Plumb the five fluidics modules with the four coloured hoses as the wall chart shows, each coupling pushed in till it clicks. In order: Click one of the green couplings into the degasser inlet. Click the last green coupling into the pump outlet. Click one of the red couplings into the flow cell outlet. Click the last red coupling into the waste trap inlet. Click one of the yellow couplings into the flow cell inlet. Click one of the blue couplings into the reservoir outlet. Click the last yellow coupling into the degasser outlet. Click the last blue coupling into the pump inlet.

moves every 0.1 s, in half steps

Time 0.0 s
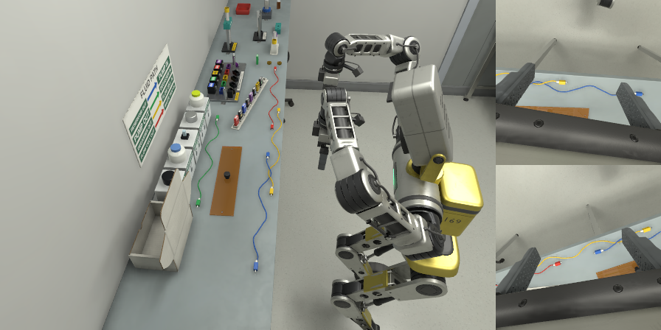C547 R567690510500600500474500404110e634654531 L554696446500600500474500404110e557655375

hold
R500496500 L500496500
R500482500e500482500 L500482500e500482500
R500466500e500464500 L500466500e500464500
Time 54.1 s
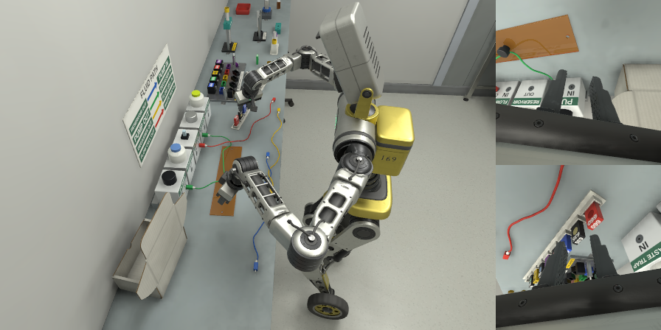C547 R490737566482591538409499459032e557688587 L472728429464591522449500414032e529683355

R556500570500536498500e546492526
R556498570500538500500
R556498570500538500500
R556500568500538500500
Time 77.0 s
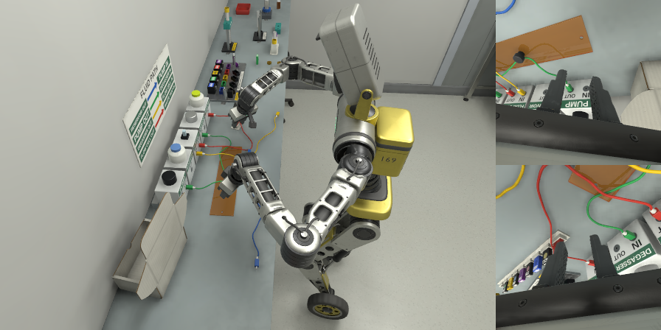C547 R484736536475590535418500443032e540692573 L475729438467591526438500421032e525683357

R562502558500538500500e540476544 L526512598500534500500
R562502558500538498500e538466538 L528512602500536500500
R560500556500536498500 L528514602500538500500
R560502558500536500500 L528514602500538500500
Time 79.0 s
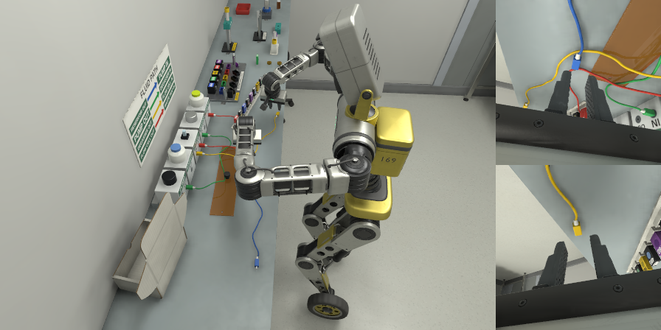C547 R525746577513591540405500531032e577687596 L493748511501591542400500503020e495692416

L504542532500498500500
L504556542500496500500
L502558538
L502550528
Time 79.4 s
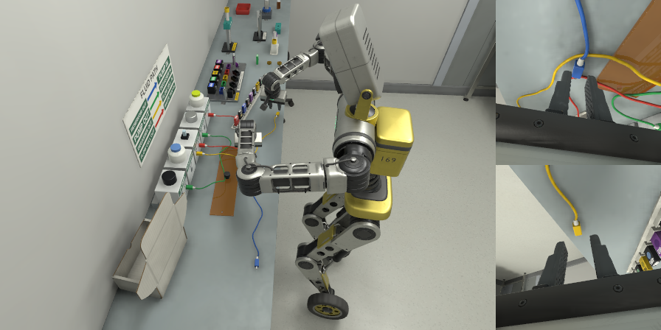C547 R525746577513591540405500531032e577687596 L493759519501591542400501501020e496698424

L502536518e504510522
L500522510e502502512
L500510502e502506502
L500504494e500504494
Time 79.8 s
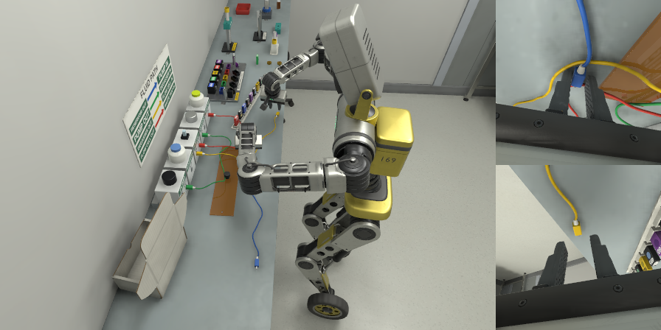C547 R525746577513591540405500531032e577687596 L494763521501591542400500501020e497700427

L500502490
L500502490
L500502492
hold
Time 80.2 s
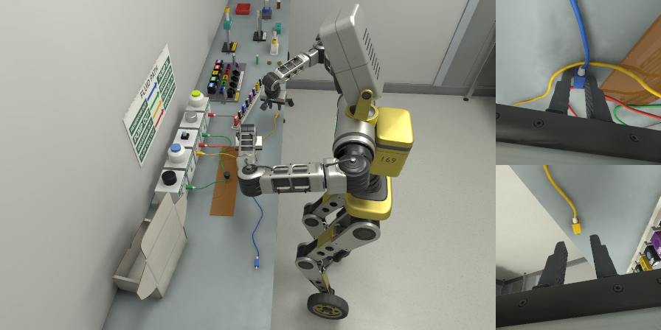C547 R525746577513591540405500531032e577687596 L494763519501591542400500501020e497700425

hold
L500502500500500500480
hold
hold
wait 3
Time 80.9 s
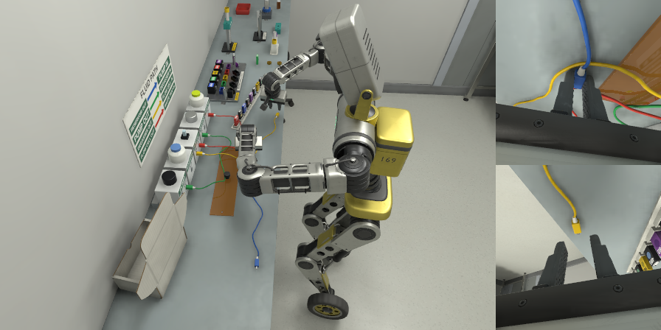C547 R525746577513591540405500531032e577687596 L494763519501591542400500501013e497700425

L500486500
L498468498500496500500
L488446496500484500500
L480436490500472500500
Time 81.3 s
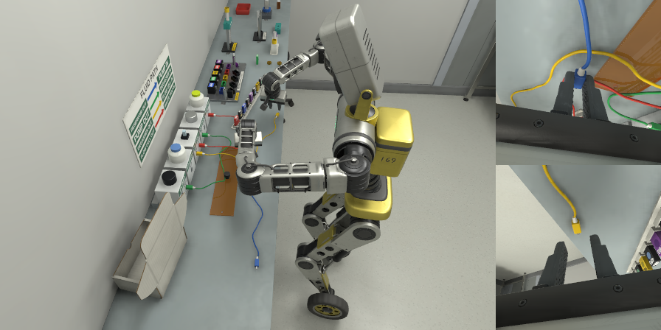C547 R525746577513591540405500531032e577687596 L492755518497591542400500493013e496697424

L476438488500466500500
L476444486500464500500
L472452484500462500500
L468458482500462500500e498468494
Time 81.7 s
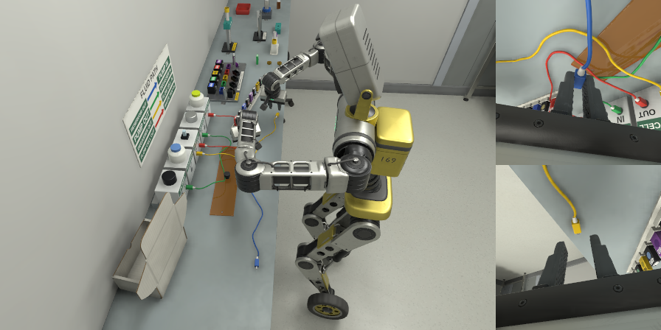C547 R525746577513591540405500531032e577687596 L487744515486591540406500466013e495690421

L464464482500462500500e498468492
L460468478500462500500
L458474476500462500500
L456474474500462500500
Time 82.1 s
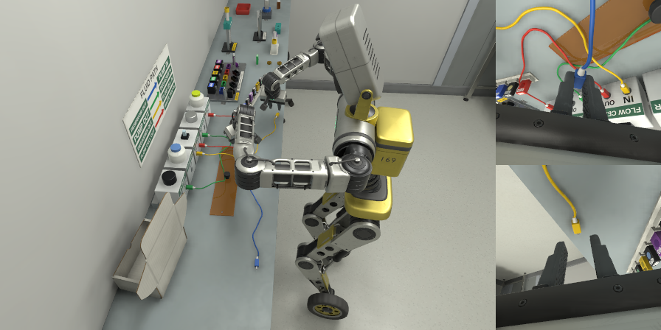C547 R525746577513591540405500531032e577687596 L479738511476591535418501443013e495685419

L454480474500462500500
L450484474500462500500
L450488472500462500500
L450490470500462502500
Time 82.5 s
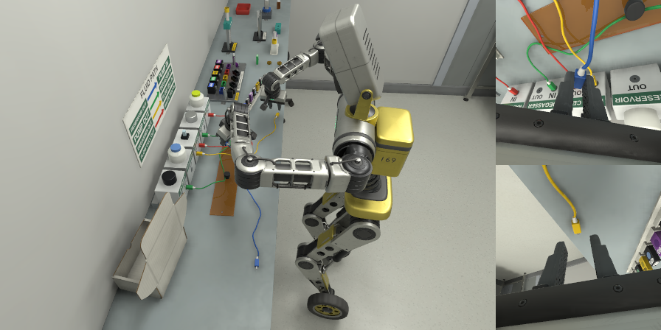C547 R525746577513591540405500531032e577687596 L468734504467591526440501420013e495683418

L450492470500462502500
L450496472500462500500
L450500472500462500500e500494510
L450502472500462500500e500494512
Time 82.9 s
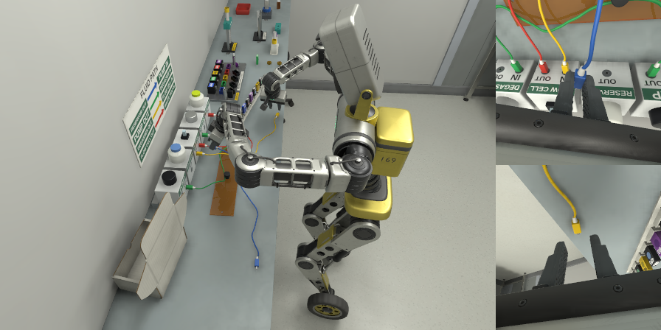C547 R525746577513591540405500531032e577687596 L457733497460590515465501406013e495682418

L452506472500464500500e500498512
L456510474500466500500
L466508480500474502500
L478506488500484502500
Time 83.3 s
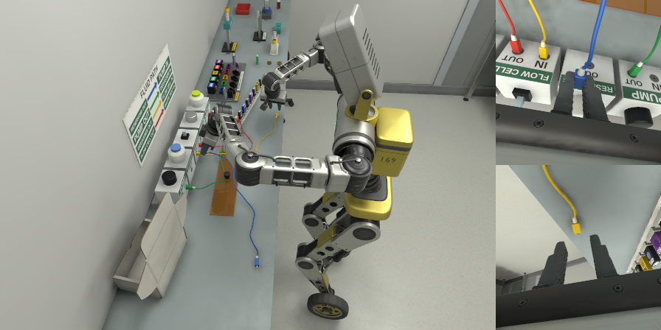C547 R525746577513591540405500531032e577687596 L448734492457590506486501401013e495682420

L490504494500492500500
hold
hold
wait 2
L498512498
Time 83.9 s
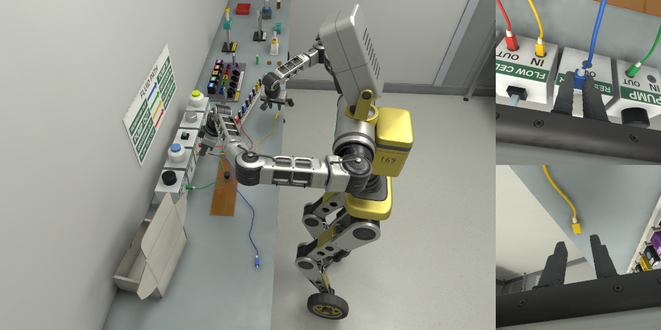C547 R525746577513591540405500531032e577687596 L448735492458590505489501401013e495682421

L496528494
L492552486
L488570482
L486576482
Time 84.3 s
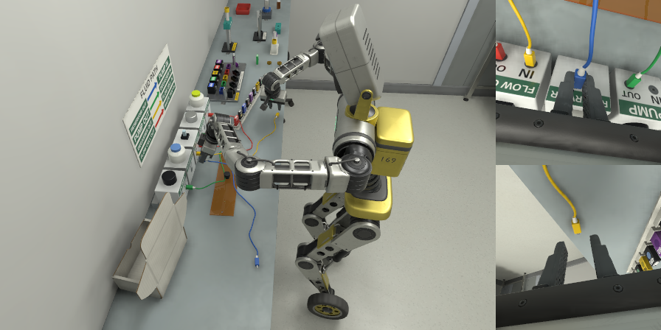C547 R525746577513591540405500531032e577687596 L446745489458590505489501401013e495688419

L484566484e500528500
L480542492
L476518498
L474504504
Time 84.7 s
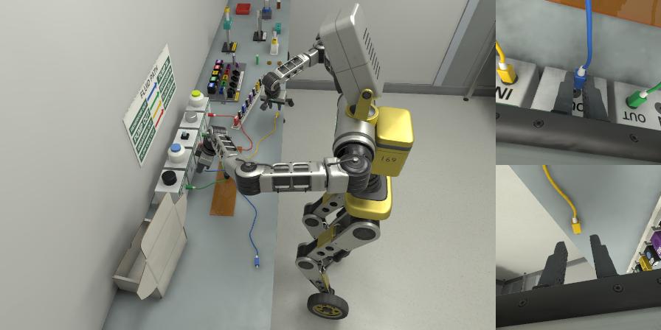C547 R525746577513591540405500531032e577687596 L442755487458590505489501401013e495692420

L474498504500500502500
L474500504500500504500
L472500504502500506500
L466500504502500508500
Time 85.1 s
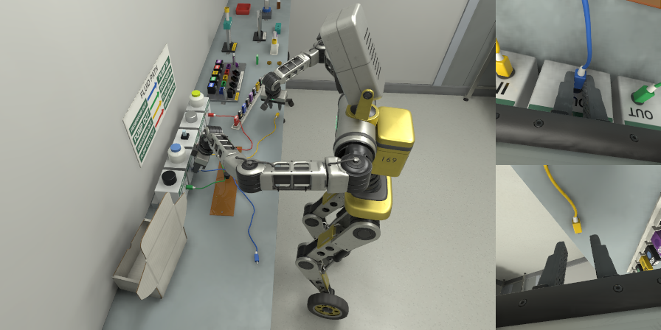C547 R526746577513591540405499531032e577687596 L438755488457590505489500401013e496693423

L462500504
L466500504502500508500
hold
hold
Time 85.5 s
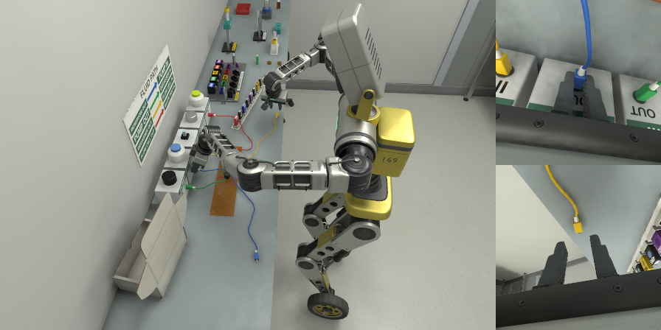C547 R526746577513591540405499531032e577687596 L437755488458591505488500401013e496693424

hold
L476500504504500508500
L484500502504500506500
L492500502502500504500
L498500502502500502500
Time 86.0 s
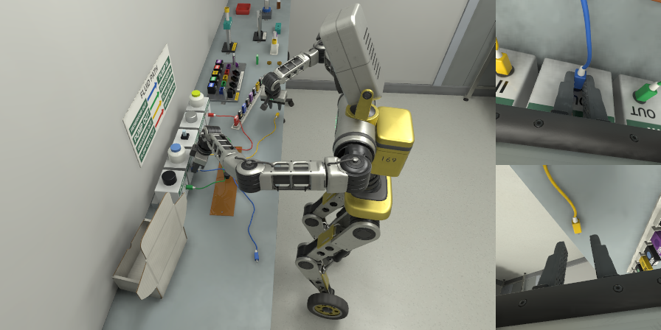C547 R525746577513591540405500531032e576687596 L437755488458591505488500401013e496693423

L502500502
L504500500
L504500500500500500500
hold
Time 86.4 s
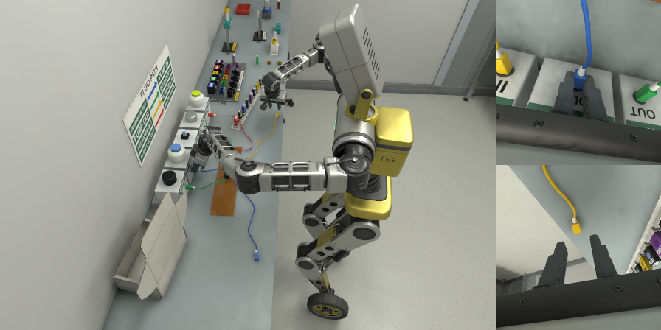C547 R525746577513591540405500531032e576687596 L437755488457590506488501401013e495693422

hold
R502512504500502500489
R504526508500504500500
R510546514500506500500
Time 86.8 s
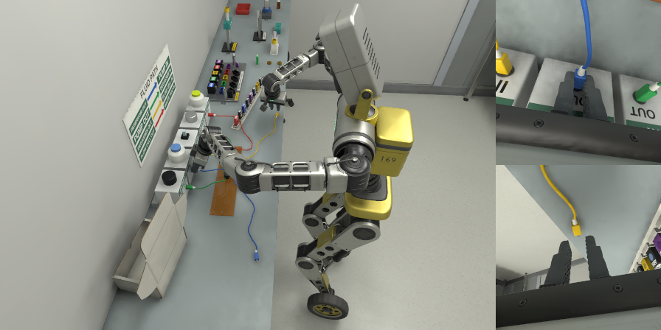C547 R526749578514591540406500533021e577688596 L437755488457590505488501401013e496693422

R512558520500506500500
R512558522
R508546518
R506532514
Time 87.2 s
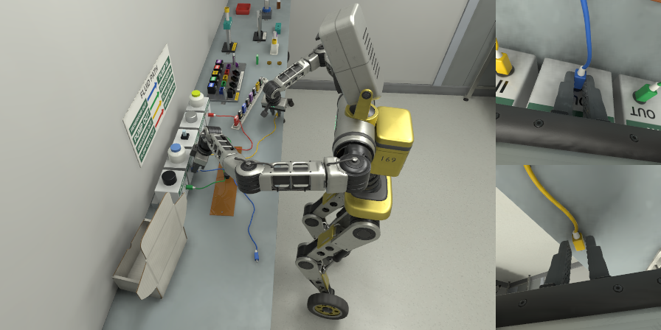C547 R528761582515591539406500535021e579691597 L437755488457590505488500401013e496693422

R506520510
R504510504
hold
hold
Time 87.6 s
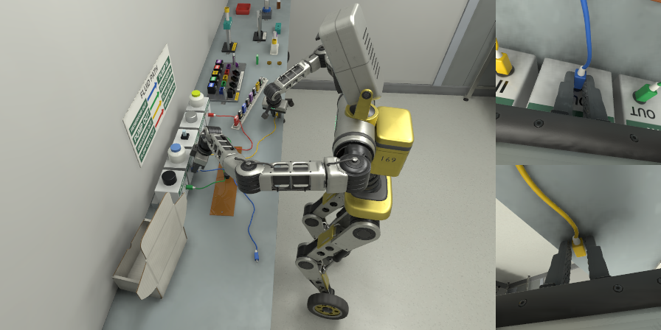C547 R528763583515591539406500535021e580692597 L437755488457590505488501401013e496693422

R500500500500500500479
hold
hold
hold
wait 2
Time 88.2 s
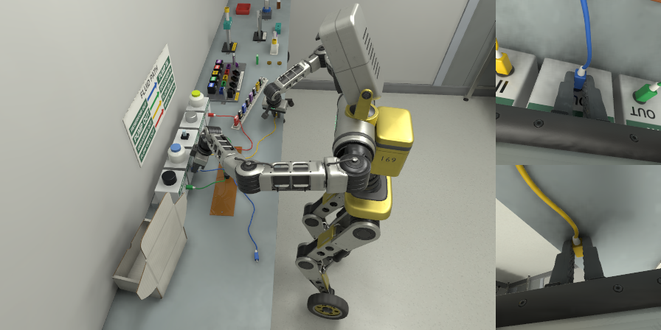C547 R528763583515591539406500535013e580692597 L437755488457590505488501401013e496693422

R498484500 L506500500500500498519
R496468498500498500500 L506496500
R490448496500486500500 L504484498
R482436492500474500500e502476502 L506470498500498500500
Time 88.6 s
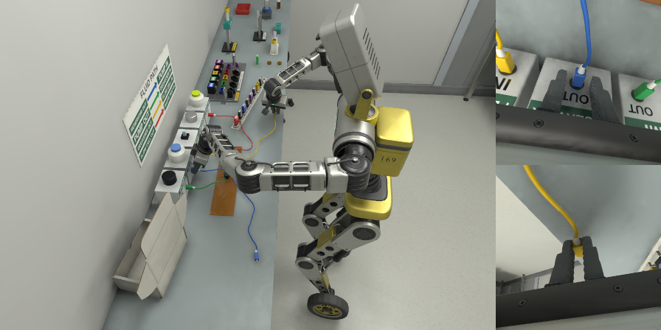C547 R527755583512591540404500529013e580690597 L438753488458590505489501401032e496693422

R476434490500468500500e500474500 L520450498500490500500e496466494
R472440490500466500500e498478500 L536434496500482500500e496456490
R468450490500464500500e498488502 L548432488500474500500e498458488
R462458486500462500500e486486496 L554444478500466500500e500466484
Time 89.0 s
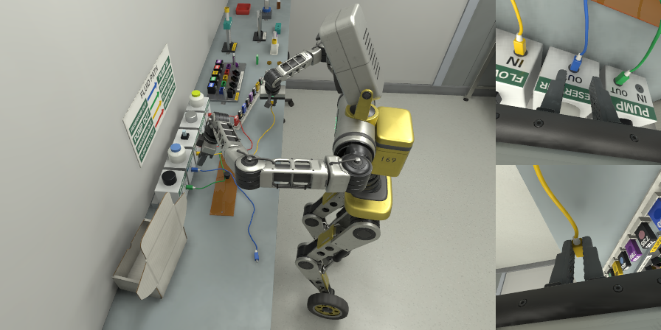C547 R520743580501591542400500503013e580686597 L447740486457590499504501400032e495685419

R456466484500462498500 L554462462500464498500
R452472484500464500500 L554478446500464498500
R450476482500464500500 L550490432498462498500
R448478482502464502500 L548498424498462498500
